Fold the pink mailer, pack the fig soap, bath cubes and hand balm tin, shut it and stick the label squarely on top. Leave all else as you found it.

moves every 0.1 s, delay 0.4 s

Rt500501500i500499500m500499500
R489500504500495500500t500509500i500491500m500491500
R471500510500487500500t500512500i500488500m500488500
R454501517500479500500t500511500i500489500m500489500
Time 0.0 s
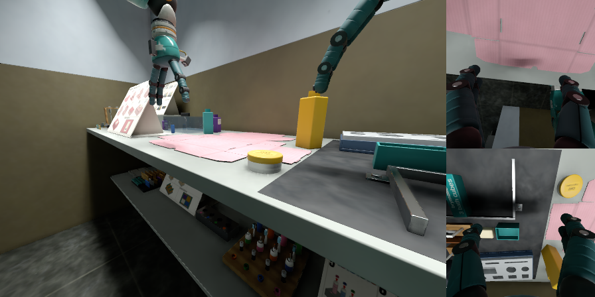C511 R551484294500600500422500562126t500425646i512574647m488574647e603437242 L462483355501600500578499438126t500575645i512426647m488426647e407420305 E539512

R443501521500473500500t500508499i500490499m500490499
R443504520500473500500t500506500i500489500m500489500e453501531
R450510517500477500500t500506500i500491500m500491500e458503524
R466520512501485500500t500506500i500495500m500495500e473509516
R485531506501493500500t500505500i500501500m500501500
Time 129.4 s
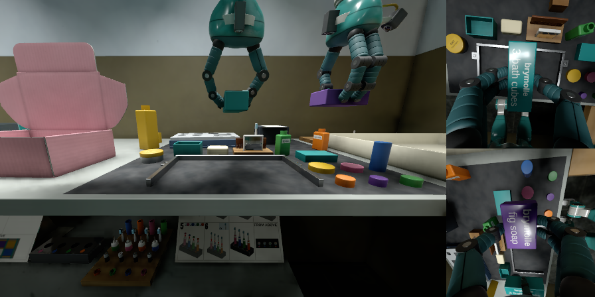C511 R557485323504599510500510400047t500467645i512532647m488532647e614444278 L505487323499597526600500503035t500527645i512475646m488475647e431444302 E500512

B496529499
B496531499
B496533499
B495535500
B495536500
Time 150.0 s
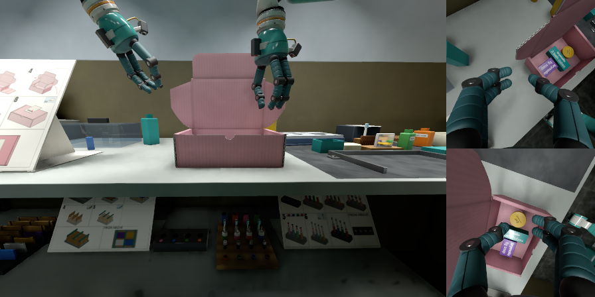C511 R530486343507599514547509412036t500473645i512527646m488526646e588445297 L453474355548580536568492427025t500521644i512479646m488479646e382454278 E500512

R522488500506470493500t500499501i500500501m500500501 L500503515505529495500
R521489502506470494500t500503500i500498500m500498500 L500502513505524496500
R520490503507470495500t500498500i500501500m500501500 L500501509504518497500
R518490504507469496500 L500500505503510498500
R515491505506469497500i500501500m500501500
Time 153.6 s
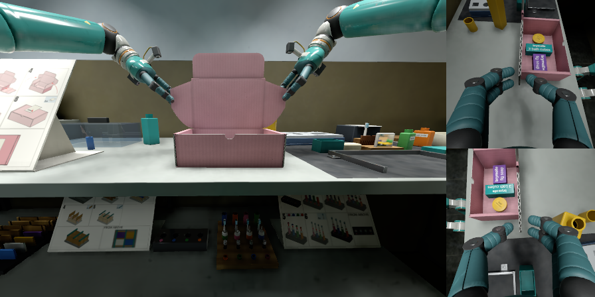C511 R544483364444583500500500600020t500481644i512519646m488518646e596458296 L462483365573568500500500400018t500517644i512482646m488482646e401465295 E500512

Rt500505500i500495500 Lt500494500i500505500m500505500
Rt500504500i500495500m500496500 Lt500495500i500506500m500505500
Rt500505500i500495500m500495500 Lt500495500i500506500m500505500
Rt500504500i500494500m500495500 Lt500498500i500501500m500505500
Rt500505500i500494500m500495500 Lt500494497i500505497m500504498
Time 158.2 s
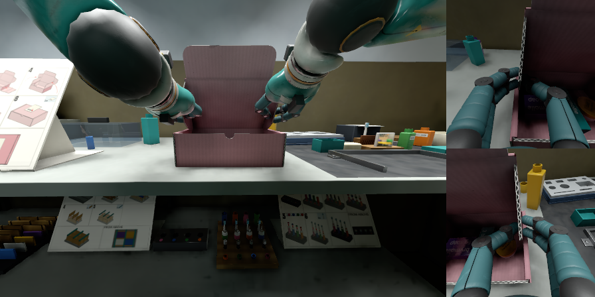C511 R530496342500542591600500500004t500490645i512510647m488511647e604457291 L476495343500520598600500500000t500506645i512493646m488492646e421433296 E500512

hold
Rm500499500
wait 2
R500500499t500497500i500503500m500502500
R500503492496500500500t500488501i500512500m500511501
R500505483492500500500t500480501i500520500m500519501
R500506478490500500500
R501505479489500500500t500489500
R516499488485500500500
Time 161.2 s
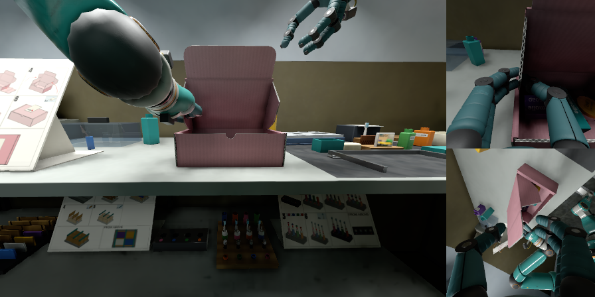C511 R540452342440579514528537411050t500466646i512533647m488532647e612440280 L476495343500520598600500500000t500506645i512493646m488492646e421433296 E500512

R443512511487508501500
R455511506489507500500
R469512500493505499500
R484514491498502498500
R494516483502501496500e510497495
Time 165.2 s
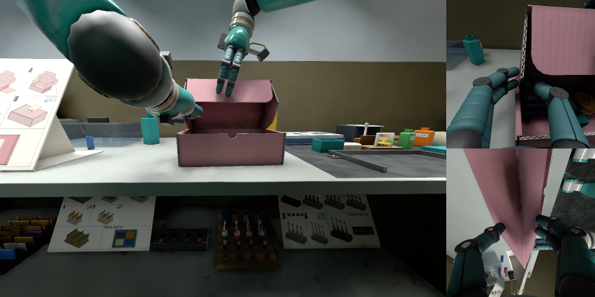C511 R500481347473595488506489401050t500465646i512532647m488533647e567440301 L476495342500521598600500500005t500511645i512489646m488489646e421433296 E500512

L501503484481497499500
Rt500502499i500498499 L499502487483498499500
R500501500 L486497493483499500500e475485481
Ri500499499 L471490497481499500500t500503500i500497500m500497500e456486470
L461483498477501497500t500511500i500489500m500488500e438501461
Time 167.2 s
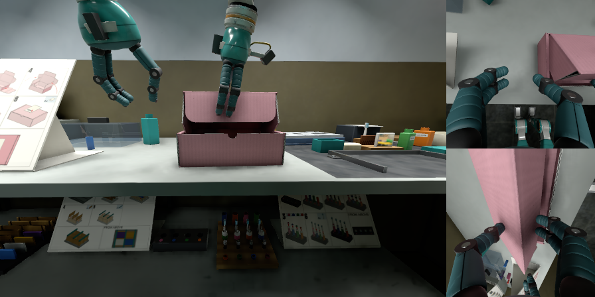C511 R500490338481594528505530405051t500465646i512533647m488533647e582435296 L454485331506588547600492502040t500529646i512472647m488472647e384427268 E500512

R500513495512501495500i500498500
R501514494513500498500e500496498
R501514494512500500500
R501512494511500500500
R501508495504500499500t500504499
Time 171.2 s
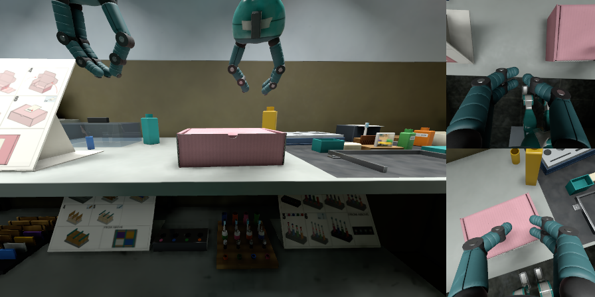C511 R519478337512577563599498484029t500477646i512523647m488523647e586424289 L449475317500597526600500500006t500512645i512489647m488489647e383426267 E500512

R500500499507480478500
R498501499507480476500
R497502498506482475500
R495502498506483475500
R495502498506483474500e487491500
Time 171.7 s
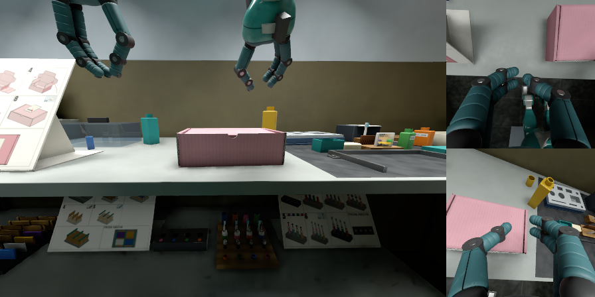C511 R521476338508562578589460522029t500476646i512523647m488523647e588422287 L449475317500597526600500500006t500512645i512489647m488489647e383426267 E500512

R495503497506483474500e490496502
R495503497506483475500e494504505
R496504498506484475500e495503504
R496502499506485476500
R496502498505487480500
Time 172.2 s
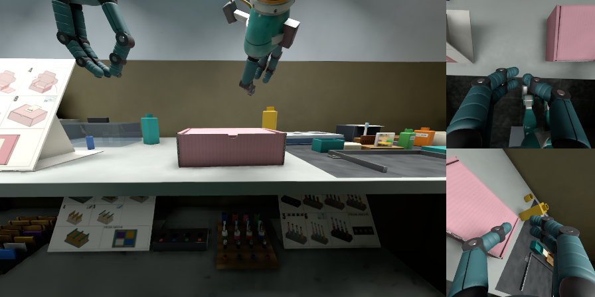C511 R519477337507548587549422539029t500476646i512523647m488523647e583419287 L449475317500597526600500500006t500512645i512489647m488489647e383426267 E500512

R497501498504490484500
R499501499502494491500
hold
hold
R500500500500500500500
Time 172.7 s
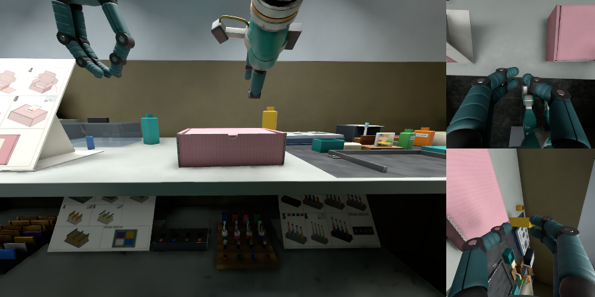C511 R516478336501538593503407538029t500476646i512523647m488523647e580419288 L449475317500597526600500500006t500512645i512489647m488489647e383426267 E500512

hold
B500498500
B500493500
B500488500
B500484501
B500480501
B500476501
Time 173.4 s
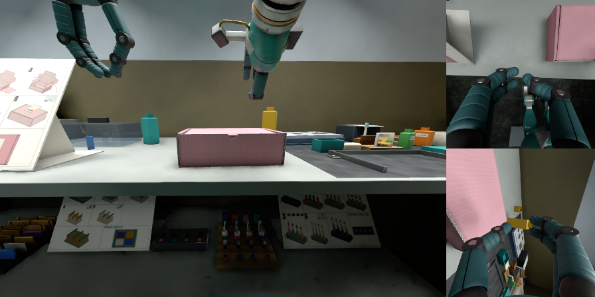C511 R516478336500537593500407537029t500476646i512523647m488523647e581418288 L449475317500597526600500500006t500512645i512489647m488489647e384426267 E500512

B500472501
B501469501
B501466501
B500465502
B500464502
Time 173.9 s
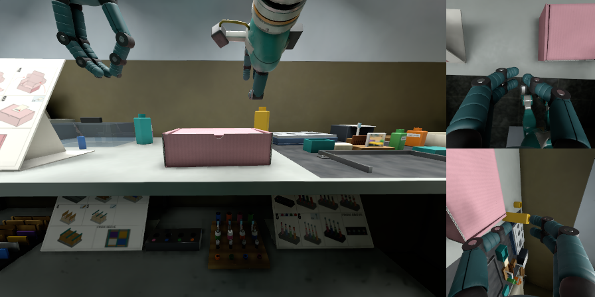C511 R516478336500537593500407537029t500476646i512523647m488523647e582418288 L449475317500597526600500500006t500512645i512489647m488489647e385426267 E500512

B500463502
B500463501
B500464501
B501465501
B501467502
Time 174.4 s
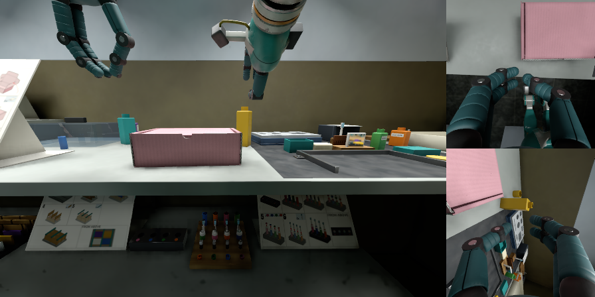C511 R516478336500537593500407537029t500476646i512523647m488523647e582418288 L449475317500597526600500500006t500512645i512489647m488489647e385426267 E500512

B500470501
B500473501
B500477501
B500481501
B500486500
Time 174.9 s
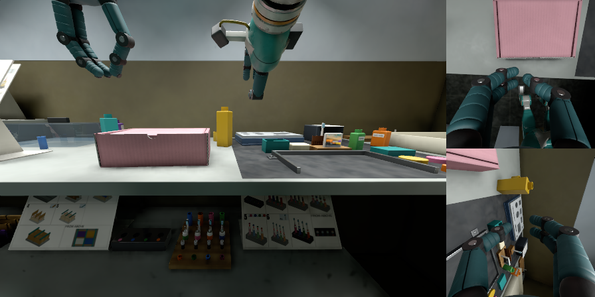C511 R516478336500537593500407537029t500476646i512523647m488523647e582418288 L449475317500597526600500500006t500512645i512489647m488489647e385426267 E500512

B500491500
B500495500
hold
hold
R502500501
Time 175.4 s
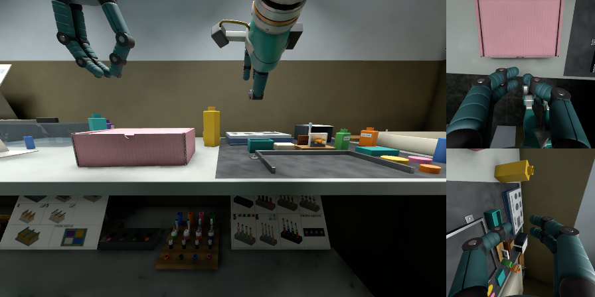C511 R516478336500537593500407537029t500476646i512523647m488523647e581418288 L449475317500597526600500500006t500512645i512489647m488489647e383426267 E500512

R517499504
R535498509
R550498513e559516478
R558498515e567523469
R562497517e565523460
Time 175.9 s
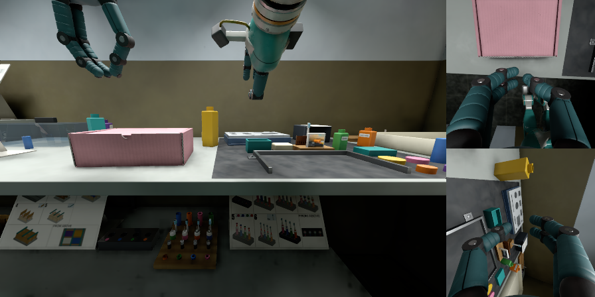C511 R517478336500537593500407537029t500476646i512523647m488523647e584419287 L449475317500597526600500500006t500512645i512489647m488489647e384426267 E500512

R562497519e558524455
R559499522e546527458
R557501526
R554501533
R551504537500501500500
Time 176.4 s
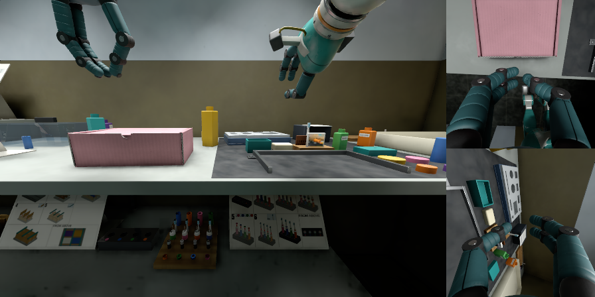C511 R546477344500538593500407538029t500476646i512523647m488523647e616430269 L449475317500597526600500500006t500512645i512489647m488489647e383426267 E500512

R548506541
R546507544499501500500
R545507545e495499510
R544507544
R540510541
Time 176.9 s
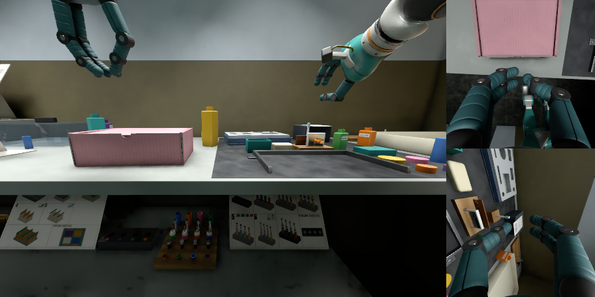C511 R575478361500538593500407538029t500476646i512523647m488523647e628439257 L449474317500597526600500500006t500512645i512489647m488489647e383426267 E500512

R534516537500501500500
R521523527
R510531518
R503536512e497524516
R500536509e499528513
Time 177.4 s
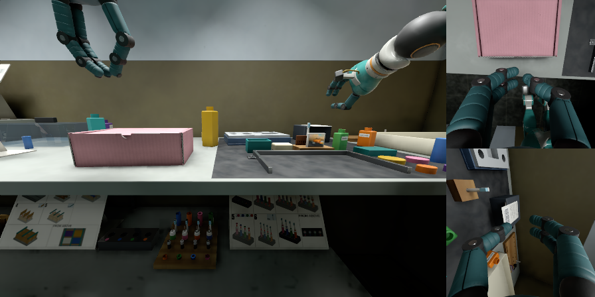C511 R599483385501539592501408539029t500476646i512523647m488523647e624440265 L449475317500597526600500500006t500512645i512489647m488489647e383426267 E500512

R500523505500500500500e500519507
Re501508501
R499499500
hold
R500501501t500501500m500499500
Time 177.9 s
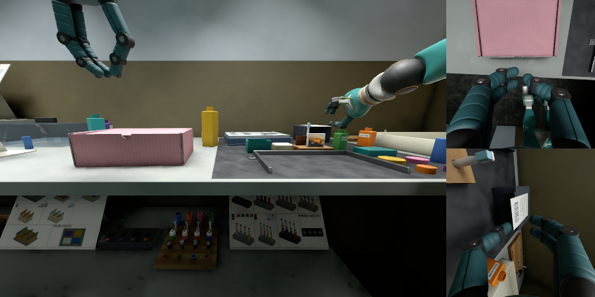C511 R604501393501539592501408539029t500476646i512523647m488523647e622451272 L449475317500597526600500500006t500512645i512489647m488489647e383426267 E500512

R500503507t500505499i500497499m500496499
R500506513t500504500i500497500m500496500e494510511
R499508516t500503499m500498499e493514513
R500508516t500507498i500494499m500495499e493513512
R500506516500501500500t500504500i500496500m500496500e491513512
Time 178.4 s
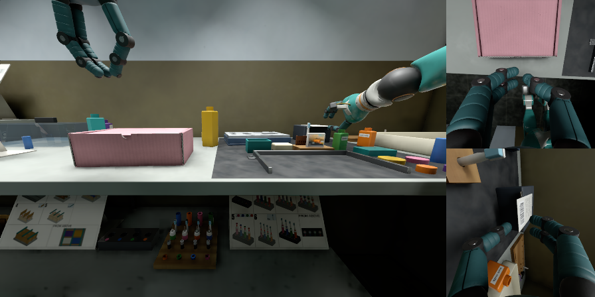C511 R604501394501539592501408539029t500477646i512523647m488523647e622452273 L449475317500597526600500500006t500512645i512489647m488489647e383426267 E500512

R500507514i500496500e492514511
R500505509t500502502i500497501m500497501
Rt500503501i500496501m500496501
Rt500504500i500495500m500496500
Rt500506500i500494500m500495500
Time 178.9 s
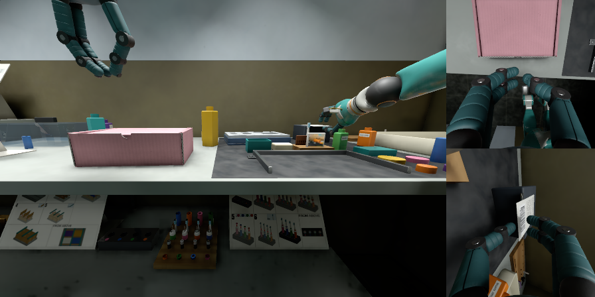C511 R604505402502539592501408539015t500484644i512517646m488517646e618459280 L449474317500597526600500500006t500512645i512489647m488489647e383426267 E500512

Rt500505500i500494500m500494500
Rt500505500i500495500m500495500
Rt500505500i500494500m500494500
Rt500503499i500497499m500497499
Rt500509495i500492496m500493496
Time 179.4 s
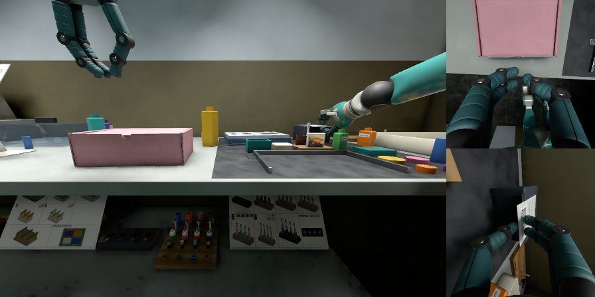C511 R604506404502539592501408539005t500489646i512510647m488511647e617460280 L449475317500597526600500500006t500512645i512489647m488489647e383426267 E500512

Rt500515492i500488494m500489494
Rt500516491i500487493m500488494
R500500499t500515492i500487494
R500496497
R500492495
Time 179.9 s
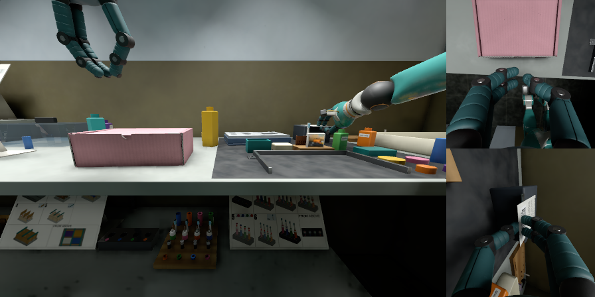C511 R604506404502539592501408539000t500492646i512508647m488508647e617460280 L449475317500597526600500500006t500512645i512489647m488489647e383426267 E500512

R500489493t500513493
R500485492
R500484493t500511494
R499482493
R500479491
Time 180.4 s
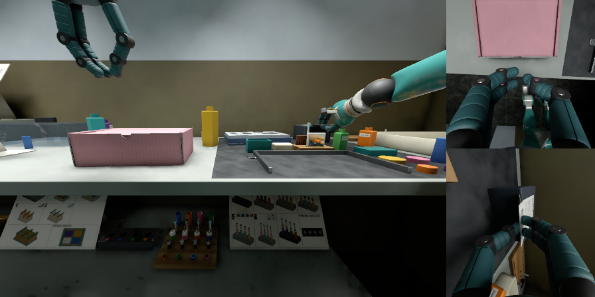C512 R604503403502539592501408539000t500495644i512507646m488507646e618458278 L449475317500597526600500500006t500512645i512489647m488489647e383426267 E500512

R500476489
R500472487501500500500
R499470485502500500500
R494470480503500500500
R487473474503500500500
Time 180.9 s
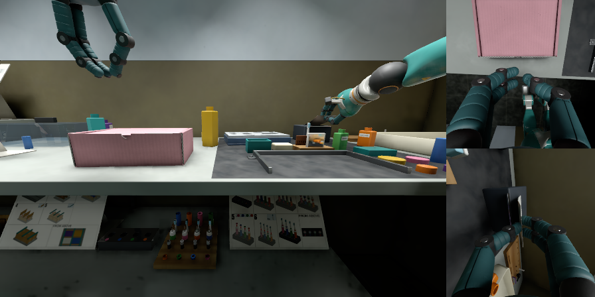C511 R604493398502539592501408539000t500495644i512507646m488507646e621451274 L449475317500597526600500500006t500512645i512489647m488489647e383426267 E500512

R475482466
R463491459501500500500
R456496455e507494483
R454499453e504493488
R453499453
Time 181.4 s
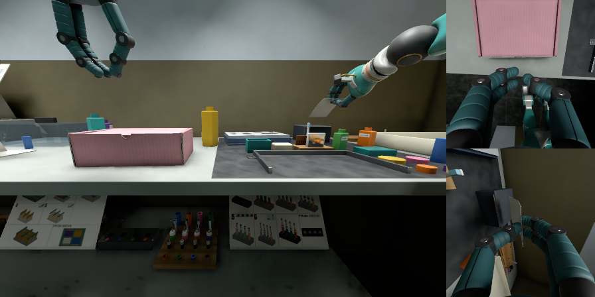C511 R600478387503535594501406535000t500495644i512507646m488507646e627446263 L449475317500597526600500500006t500512645i512489647m488489647e383426267 E500512

R452500455
R450500460
R447500465500499500500
R448500472
R449500478e472493539
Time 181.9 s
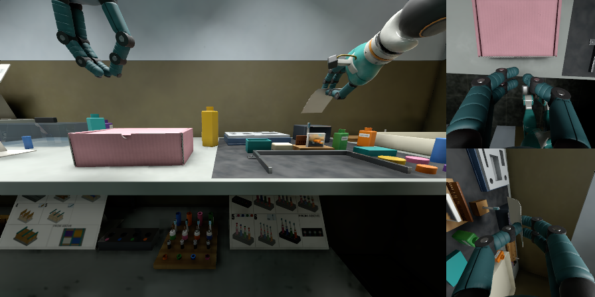C511 R576476361503534594501406534000t500495644i512507646m488507646e629444258 L449475317500597526600500500006t500512645i512489647m488489647e383426267 E500512

R448500483e465490543
R446501486499499500500t500510495i500488494m500488494
R445501488
R445500488
R445500488500499500500
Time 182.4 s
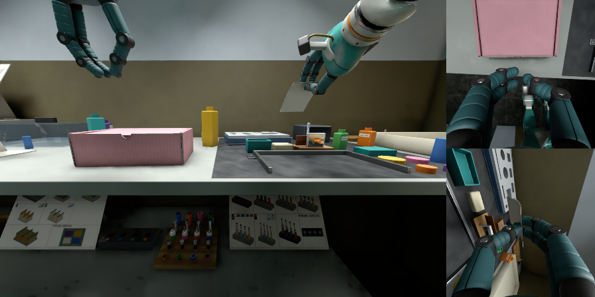C511 R548476345502534594500406534000t500495644i512507646m488507646e616441276 L449475317500597526600500500006t500512645i512489647m488489647e383426267 E500512

R446500488e442496528
R451500489e445492520
R459500491e453486511
R477500495e472487503
R493500498
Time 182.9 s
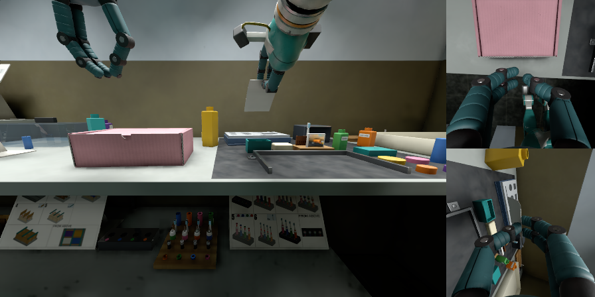C511 R519476338500535594500406535000t500495644i512507646m488507646e588439296 L449475317500597526600500500006t500512645i512489647m488489647e383426267 E500512

R500500500500499501500
hold
hold
hold
B500503501
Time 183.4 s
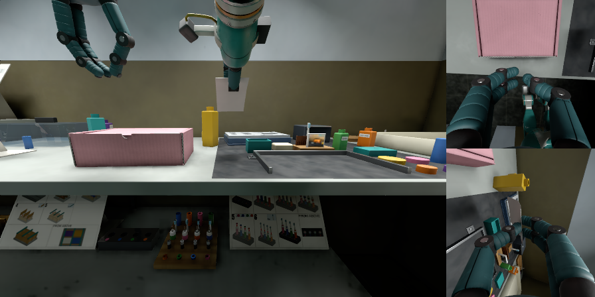C511 R505476335500534594500406534000t500495644i512507646m488507646e574435299 L449475317500597526600500500006t500512645i512489647m488489647e383426267 E500512

B500508502
B501514502
B501520503
B501525504
B501529505
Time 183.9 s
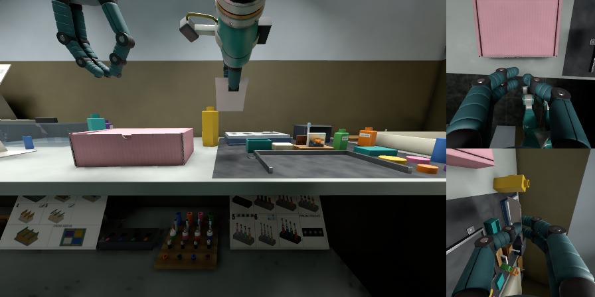C511 R505476335499534594500406534000t500495644i512507646m488507646e574435298 L449475317500597526600500500006t500512645i512489647m488489647e383426267 E500512

B501531506
B501534507
B501535507
B501535506
B501535506
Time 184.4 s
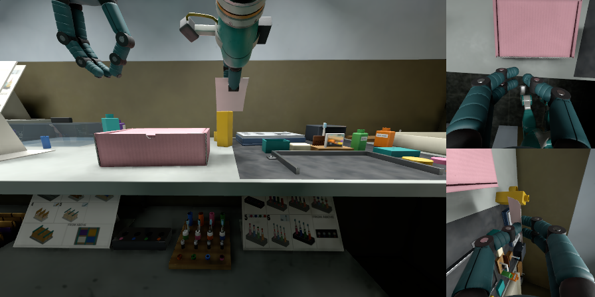C511 R505476335499534594500406534000t500495644i512507646m488507646e575435298 L449475317500597526600500500006t500512645i512489647m488489647e383426267 E500512

R501500500 B501533506
B501530506
B501527505
B501523504
B501518503
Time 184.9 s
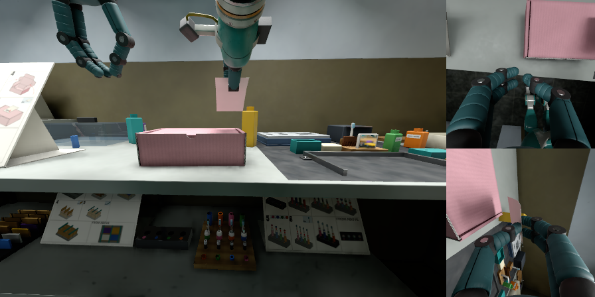C511 R505476335499534594500406534000t500495644i512507646m488507646e575435298 L449475317500597526600500500006t500512645i512489647m488489647e383426267 E500512

B501512502
B500506501
hold
Ri500487493m500488494
hold
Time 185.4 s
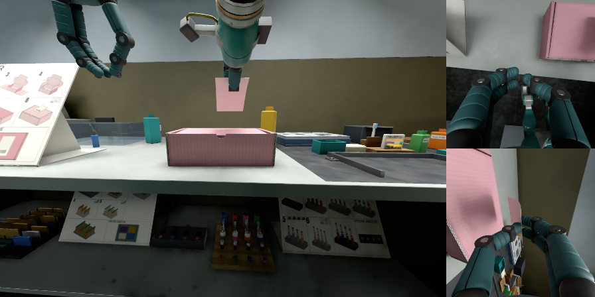C511 R505476335499534594500406534000t500495644i512507646m488507646e575435298 L449475317501597526600499500006t500512645i512489647m488489647e384426267 E500512

hold
hold
hold
hold
R499513501e494497500 L513501512498500499500
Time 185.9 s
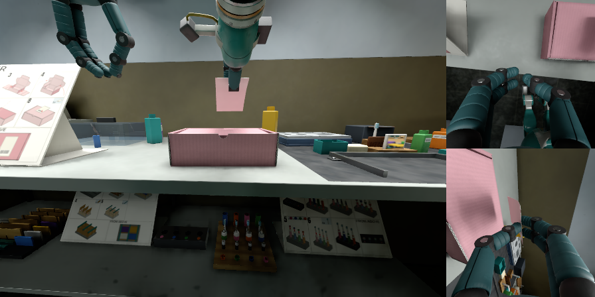C511 R505476335499534594500406534000t500494644i512506646m488507646e575435298 L449475317500597526600500500006t500512645i512489647m488489647e383426267 E500512

R499524503e490501502 L528502525495500497500
R499524503e491506504 L539503535493501496500
R500520502e493504503 L546503542493501495500
R500515500e493500501 L549504544492500494500
R500512499e492498500 L549504544492500494500
R500511499e493498500 L547504541493501495500
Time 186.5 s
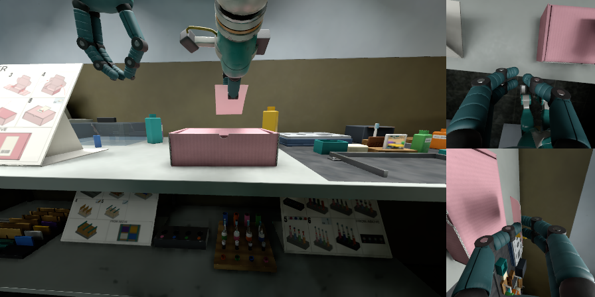C511 R505483336499534594500406534000t500494644i512506646m488507646e572436299 L457475324503598521600497500006t500512645i512489647m488489647e393425277 E500512

R500510499e493499500 L544503539494501495500
R500510497e494501501 L542510532494500499500
R500510496t500510496i500488494e491499500 L543522523495500504500
R500511497e490498500 L540531512496500508500
R500511497e490499500 L533536502496500511500
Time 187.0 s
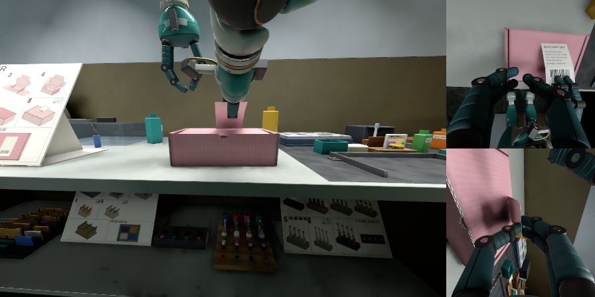C511 R504490336499534594500406534000t500494644i512506646m488507646e568435300 L483477347513599505599487500006t500512645i512489647m488489647e424429296 E500512

R500510497498500500500e495498500 L521526498498500509500
R500508497495500500500e498495498 L509512498
R499505498495500500500e499495498
L499500500500500500500
R500501500
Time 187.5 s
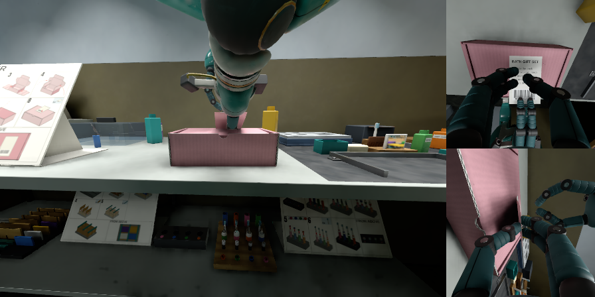C511 R504496334499535594500406535000t500494644i512506646m488507646e564435300 L503491354502600494600498501006t500512645i512489647m488489647e455440301 E500512

hold
hold
hold
hold
L500499500
